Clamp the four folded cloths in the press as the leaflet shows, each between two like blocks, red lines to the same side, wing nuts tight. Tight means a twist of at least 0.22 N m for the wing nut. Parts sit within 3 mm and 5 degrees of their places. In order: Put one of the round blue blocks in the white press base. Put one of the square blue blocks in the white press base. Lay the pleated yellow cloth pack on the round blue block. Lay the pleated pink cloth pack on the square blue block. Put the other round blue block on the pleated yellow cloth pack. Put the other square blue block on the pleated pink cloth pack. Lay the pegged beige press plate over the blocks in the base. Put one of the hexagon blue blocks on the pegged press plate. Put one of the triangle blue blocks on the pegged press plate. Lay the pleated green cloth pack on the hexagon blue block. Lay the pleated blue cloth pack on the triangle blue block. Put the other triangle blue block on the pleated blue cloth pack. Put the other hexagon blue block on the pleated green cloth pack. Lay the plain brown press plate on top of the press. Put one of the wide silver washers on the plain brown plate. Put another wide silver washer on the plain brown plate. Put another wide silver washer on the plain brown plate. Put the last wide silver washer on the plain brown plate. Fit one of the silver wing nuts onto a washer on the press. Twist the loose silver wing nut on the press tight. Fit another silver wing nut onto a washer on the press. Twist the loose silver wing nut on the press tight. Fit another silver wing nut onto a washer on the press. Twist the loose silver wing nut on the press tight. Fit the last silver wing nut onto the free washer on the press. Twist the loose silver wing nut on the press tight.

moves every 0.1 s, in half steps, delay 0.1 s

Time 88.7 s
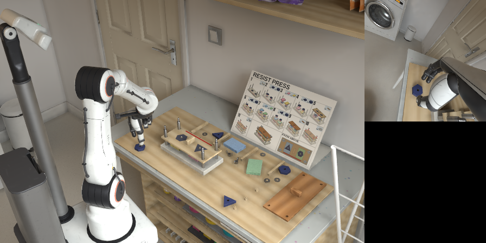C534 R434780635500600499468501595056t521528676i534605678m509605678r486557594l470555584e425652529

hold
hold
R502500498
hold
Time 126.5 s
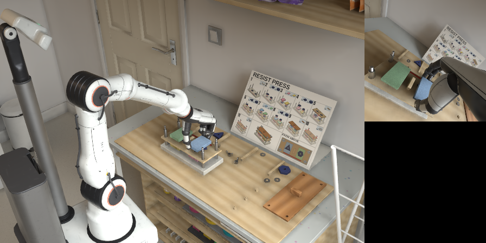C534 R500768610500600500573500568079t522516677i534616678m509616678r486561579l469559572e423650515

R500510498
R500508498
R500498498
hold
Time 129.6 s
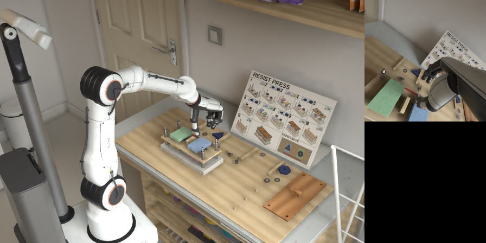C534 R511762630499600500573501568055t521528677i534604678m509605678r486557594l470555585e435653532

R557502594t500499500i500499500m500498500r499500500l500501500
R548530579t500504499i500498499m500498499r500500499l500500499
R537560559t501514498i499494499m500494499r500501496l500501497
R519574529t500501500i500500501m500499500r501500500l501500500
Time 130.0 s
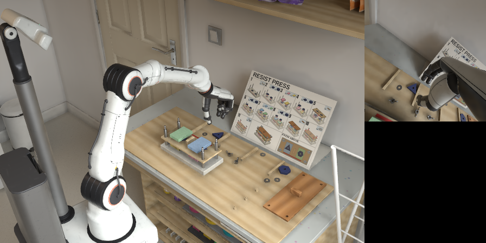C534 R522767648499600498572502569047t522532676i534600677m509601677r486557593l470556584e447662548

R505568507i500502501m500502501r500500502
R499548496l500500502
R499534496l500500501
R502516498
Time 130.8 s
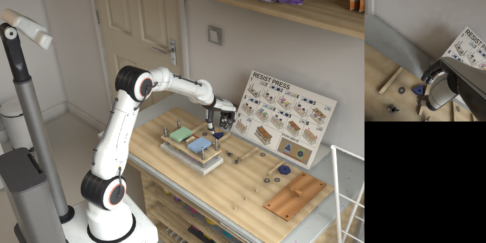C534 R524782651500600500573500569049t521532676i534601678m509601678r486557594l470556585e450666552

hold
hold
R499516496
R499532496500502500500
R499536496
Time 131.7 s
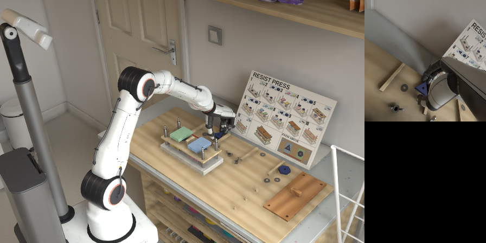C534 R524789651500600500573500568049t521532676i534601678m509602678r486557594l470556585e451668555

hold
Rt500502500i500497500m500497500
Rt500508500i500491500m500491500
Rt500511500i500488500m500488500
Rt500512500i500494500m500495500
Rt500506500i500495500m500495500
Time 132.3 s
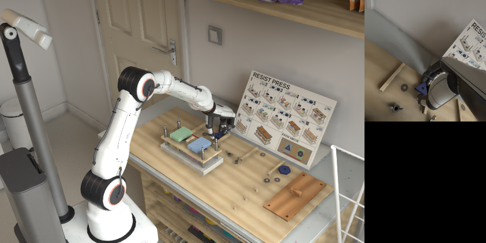C534 R523789651500600500573500568036t521535677i534592678m509592678r486557594l470556585e451668555

Rt500502499i500499500m500499500
Rt501507498i500496499m500497499r500500499l500500499
Rt501513497i499495498m500496498r500500496l501500496
Rt501517496i499494498m500494497
Rm500495498r500500496l501501496
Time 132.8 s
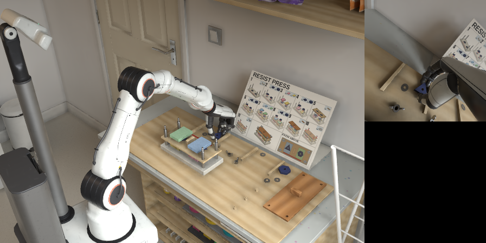C534 R523789651500600500573500568029t521538677i534589677m509589677r486557591l470556581e451668555

Ri499495499r500500496l501501496
Ri499494499r500500496
Rr500501496l500501497
R502496498m500495498r500501496l500501497
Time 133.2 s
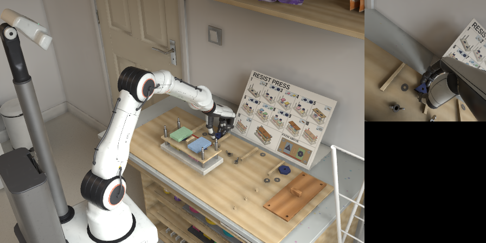C534 R523789651500600500573500568029t521539676i534588678m509589677r486557586l470557577e451668555

R500482498500500500500
R497460494500502500500r499501496l500501497
R490436479500516500500
R481426461500530500500
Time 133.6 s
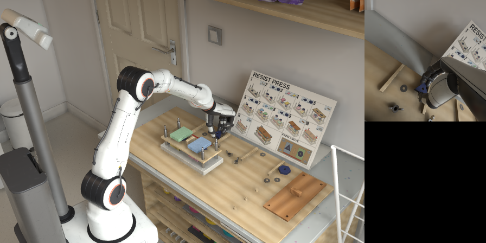C534 R523782649500600500577500564028t521540676i534589678m509589677r486558581l469559573e448664551

R470428442500538500500r500502498l500501499
R461440430500542500500
R458448420498544500500
R457450418496544501500
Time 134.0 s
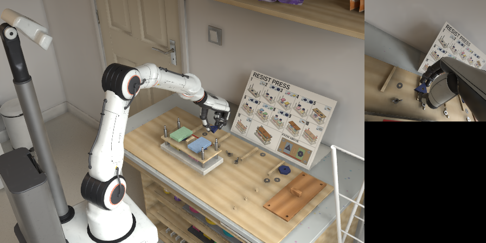C534 R516769638500600502591499542028t521540676i534589678m509589677r486560580l469560573e437656539

R457450416496544501500
R455452418496542501500
R455456416496542503500
R458466420494542503500
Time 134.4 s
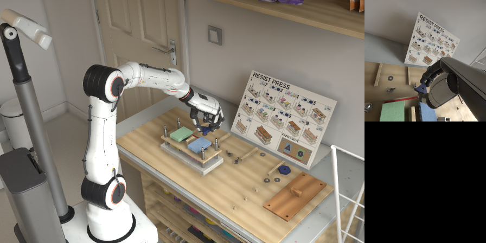C534 R506758618501600502600499507028t521540676i534589678m509589677r486560580l469560572e428651526

R469496436494538503500
R479526459496530503500
R490538479496516503500
R495532493
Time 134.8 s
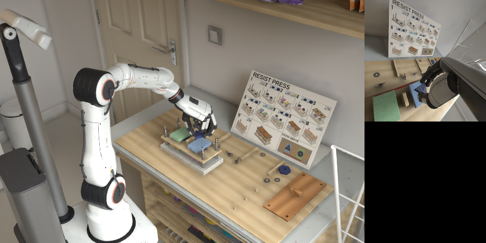C534 R501760609501600502599499485028t521540676i534589678m509589677r486560580l469560572e426651524

hold
R500504498
hold
hold
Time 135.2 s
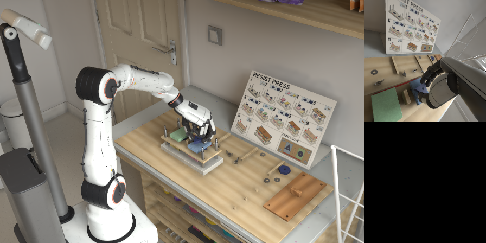C534 R501763609500600500599500485028t521540676i534589678m509589677r486560580l469560572e427651525

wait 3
R502500498500508500500
R505500495500522500500
R507502495498526500500
R505506495498516500500t502513498i499493498r499501499
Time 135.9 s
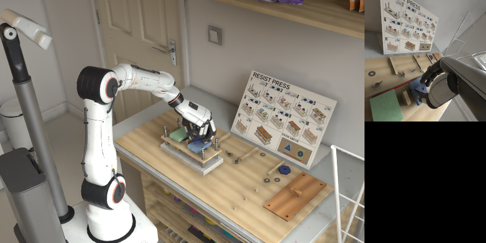C534 R502763608500600500597500475028t521540676i534589678m509589677r486560580l469560572e428652529

R502508498
R502508498
R500508498
R499508496
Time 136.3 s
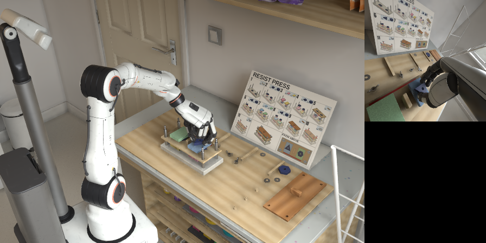C534 R502765608500600499596500471028t521540677i534589678m509589677r485561579l469560572e429652531

R500506498
R500498498
hold
hold
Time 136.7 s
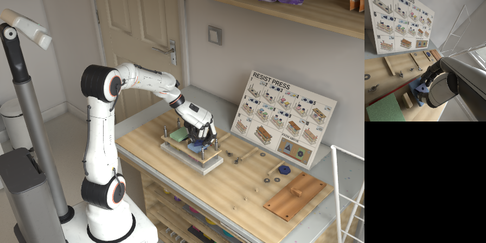C534 R502765608500600500596500471028t521540677i534589678m509589677r485561579l469560572e429652531

hold
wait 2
Rt501509498i499495498m500496499
Rt500503499i500498499m500499499
R502496498t500499500i500501500m500501500
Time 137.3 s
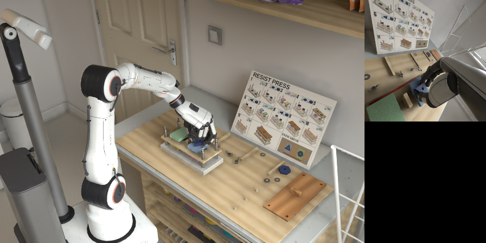C534 R502765608500600499596500471029t521539677i534589678m509589677r485561579l469560572e429652531

Rt500499500i500501500m500501500
Rt500499500i500502500m500502500
R500494498t500498500i500502500m500503500
R500478498t500495500i499508500m500506500r500499502l500499502
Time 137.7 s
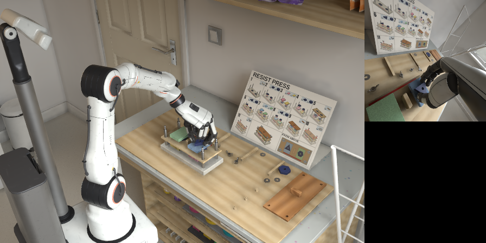C534 R502765608500600499596500471033t521537677i535591678m509592677r485561579l469560572e429652531

R503460495500498500500t500491500i499513500m500512500r501496504l500500504
R530448489500480500500t500491500i499512500m500512501r500498508l501498505
R562452481500462500500r500499505l502497508
R589478474500450500500r500500504l501497506
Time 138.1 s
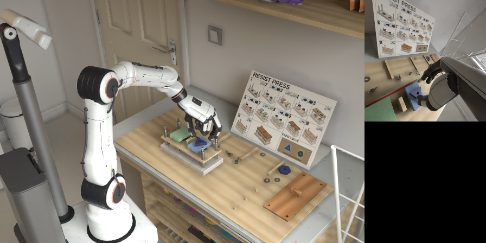C534 R511755606500600499599500490056t521528677i533605678m509605678r486558587l470557580e427651524

R604506470502446500500r500500503l500500502
R602520470502448500500r500500503l500500503
R593520472504454497500r500500503
R579516476504460497500t500501500r500500503l501499503
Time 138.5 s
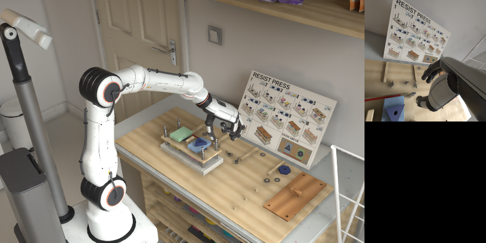C534 R532759600498600499596502527057t521527677i533605678m509605678r486558591l469556584e432651523

R567512478503466495500r500500503
R560510481503472495500
R554510483502476498500
R560510481502476498500
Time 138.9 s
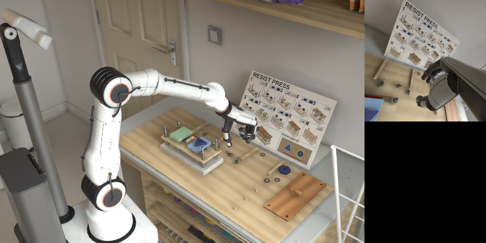C534 R543761597499600499589501546057t521528677i533605678m509605678r486557593l470556585e439653525

R571514477502476498500
R583518475502478498500
R595522473504484497500
R602524470
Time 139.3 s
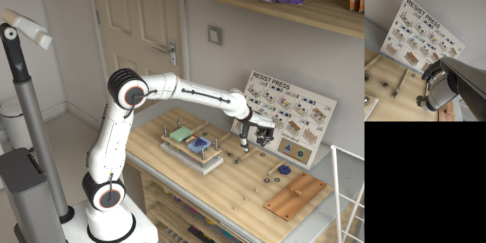C534 R561765592500600499580501560057t521528677i533605678m509605678r486557593l470556585e453658528

R606528469
R604532470
R583542475
R554554483
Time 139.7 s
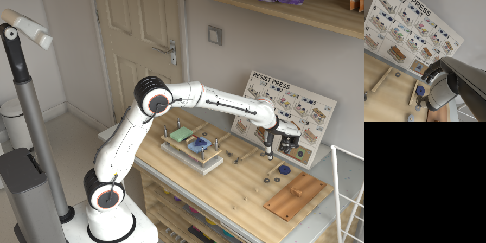C534 R582772586499600500580501560056t521528677i533605678m509605678r486557593l470556585e470667530

R527554491
R510542496
R500524498500502498500
hold
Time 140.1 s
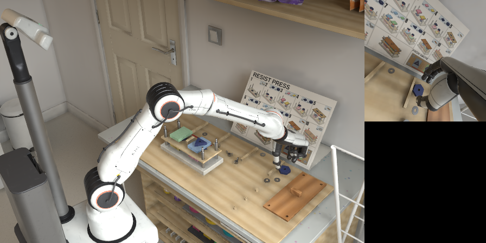C534 R586782585500600500581501559056t521528677i533605678m509605678r486557593l470556585e475671531

R498500500
hold
hold
hold
hold
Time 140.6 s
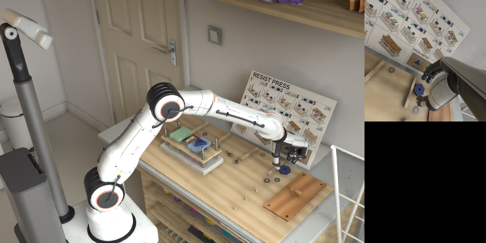C534 R586782585500600500581500559056t521528677i533605678m509605678r486557593l470556585e475671531

R498496500
hold
R498498500
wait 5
R498514498
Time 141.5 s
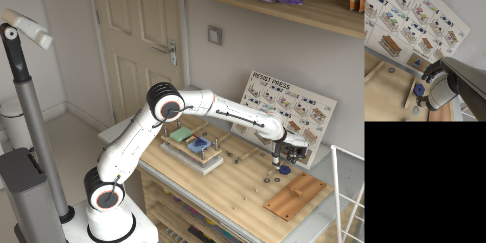C534 R586782586500600500581500559056t521528677i533605678m509605678r486557593l470556585e475671531

R498532498
R498536498
R498526498
R498512498
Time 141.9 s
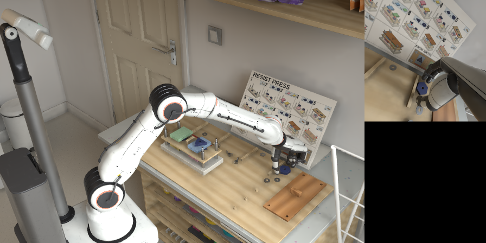C534 R586789586500600500581500559056t521528677i533605678m509605678r486557593l470556585e477673532

R498504498
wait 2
Rt500506500i500495500m500494500
Rt500511500i500489500m500488500
Rt500505499i500499500m500498499
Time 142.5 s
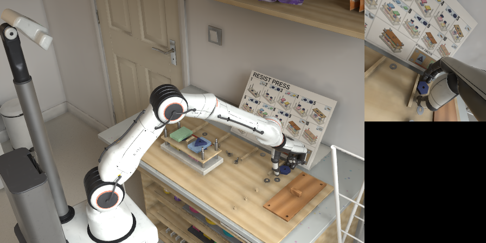C534 R585789585500600500581501559045t521532677i533598678m509597678r486557593l470556585e477674532

Rt501512497i500496499m500496498r500500497l501500497
Rt501517497i499494499m500494498r500500496l501500496
Rr500500496
Rt501513498i499493499r500500496l501501496
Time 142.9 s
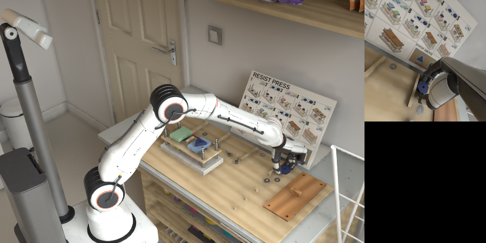C534 R586789586500600500581500559040t521537676i533598678m509597678r486557589l470556581e477674532

Rr500500496
Rr500501496l501501497
Rr500501496l500501497
hold
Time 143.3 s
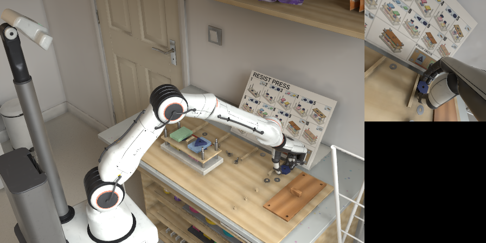C534 R586789586500600500581500559040t522537676i533598678m509597678r486558585l470557577e477674532

R498488498r500501496l500501497
R496466501
R483440507500498500500r499501497l500501497
R460422515500494500500
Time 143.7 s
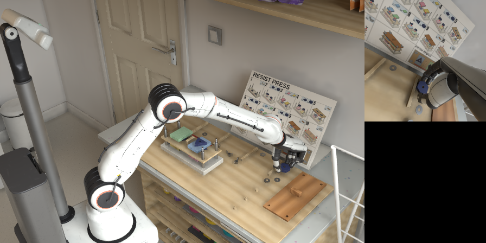C534 R584783586500600500580500560040t522537677i533598678m509597678r486559581l469558574e474671531

R433424524500490500500r499502499l500501498
R416436533500486500500
R407446536500484500500
R403448539500482502500
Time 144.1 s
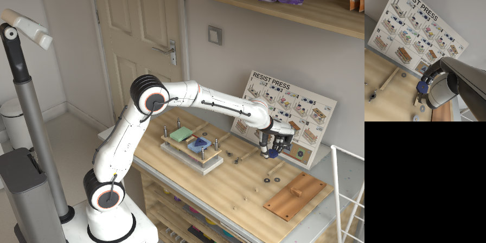C534 R565767594502600500573499568039t522537677i533598678m509597678r485560580l469559572e459661529

R405448537498482502500
R403448537498482502500
R401450538501482504500
R403452537501482504500
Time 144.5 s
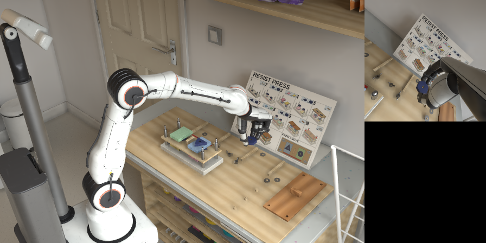C534 R547757601502600500565499576039t522537677i533598678m509597678r485560580l469559572e445654526

R401462539501482504500
R395476541499482504500
R395494541498482502500
R393508541500482502500
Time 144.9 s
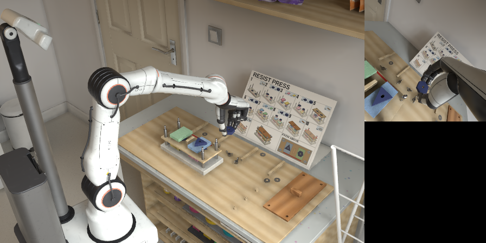C534 R523753611502600499553500585039t522537677i533598678m509597678r485560580l469559572e433651522

R395516541500482502500
R393520541501482504500
R395520541501482504500
R395520541502482502500
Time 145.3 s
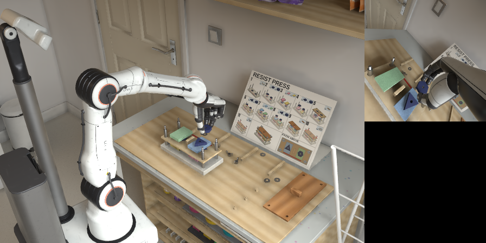C534 R503756619501600499543500590039t522537677i533598678m509597678r485560580l469559572e427650519

R401520538502484502500
R414518531500486502500
R435516523501488504500
R456518516
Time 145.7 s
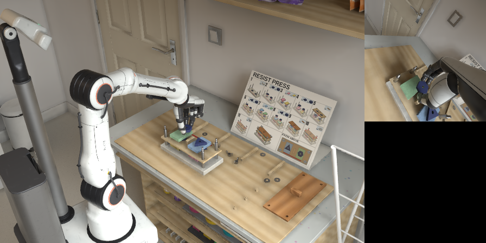C534 R485761627501600499533500594039t522537677i533598678m509597678r485560580l469559572e424650518

R477514508502496502500t500512497r500501499
hold
hold
hold
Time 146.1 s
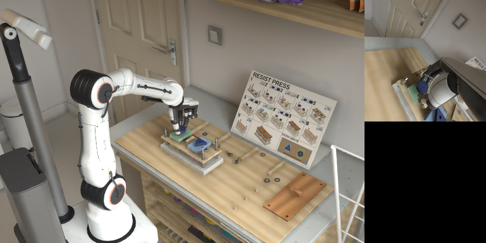C534 R482763628501600500532500595040t521537676i533598678m509597678r486561579l469559572e425650519

R500500498
hold
hold
hold
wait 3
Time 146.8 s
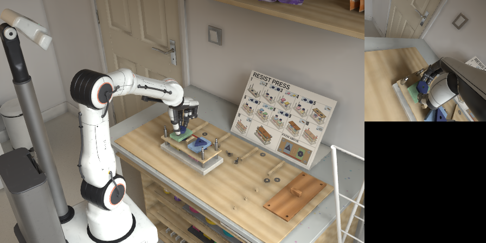C534 R482763628501600500532500595040t521537676i533598678m509597678r486561579l469559572e425650519

R502498498
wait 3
R502502498
R502506498
R502508498
R502508498500498500500
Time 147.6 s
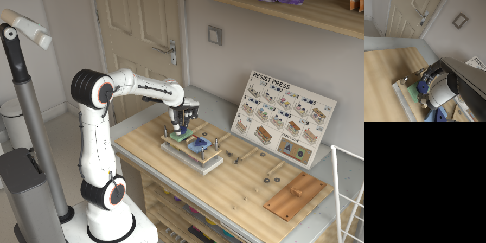C534 R482764628501600500532500595040t521537676i533598678m509597678r486561579l469559572e425650520

R500508498
R500510498
R499508496
R500498498
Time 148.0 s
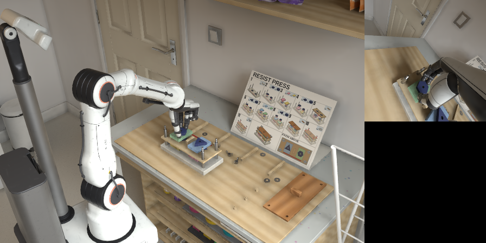C534 R482766628501600500531500595040t521537676i533598678m509597678r486561579l469559572e426650520

R500498498
hold
hold
hold
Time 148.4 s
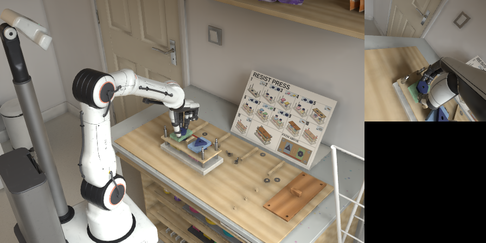C534 R482765628501600500531500595039t521537676i533598678m509597678r486561579l469559572e426650520

hold
Rt500511498i500495499
Rt500504499i500498499m500498499
R500496498t500499500i500501500m500501500
Rt500499500
Rt500499500i500502500m500502500
R500496498t500498500i500502500m500502500
